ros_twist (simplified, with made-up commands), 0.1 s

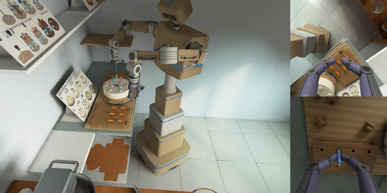R 312 -516 921, 0 0 -100, 51 86 0, 5, tips 0 -11 146, 0 11 146. L 435 183 1121, 0 0 -100, 94 35 0, 12, tips 0 15 146, 0 -14 147. Base. Camera 835 1043 1893, -38 -68 -62, -88 47 3

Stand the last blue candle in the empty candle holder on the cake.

right_twist: {linear: {x: -0.025, y: 0.144, z: 0.147}, angular: {x: -0.02, y: 0.03, z: -0.15}}
right_gripper: {position: 0.000}
right_thumb: {thumb_x: 0.000, thumb_y: -0.012, thumb_z: 0.001}
right_index: {index_x: 0.000, index_y: 0.000, index_z: 0.000}
left_twist: {linear: {x: -0.004, y: -0.001, z: 0.002}, angular: {x: 0.00, y: 0.00, z: 0.00}}
left_gripper: {position: 0.012}
left_thumb: {thumb_x: 0.000, thumb_y: 0.000, thumb_z: 0.000}
left_index: {index_x: 0.000, index_y: 0.000, index_z: 0.000}
cmd_vel: {linear: {x: 0.000, y: 0.000}, angular: {z: 0.00}}
